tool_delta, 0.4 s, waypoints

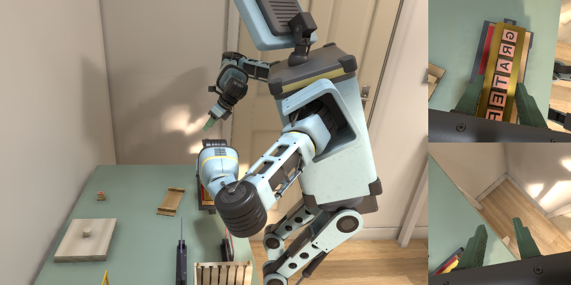R -3 483 1202, -48 85 22, 42 0 91, 38. L 11 605 964, -5 86 50, 100 1 8, 45. Base. Camera 651, 2 42 91, 100 -4 0

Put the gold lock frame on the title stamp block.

R500500500 L500500501500500500515 B500500500
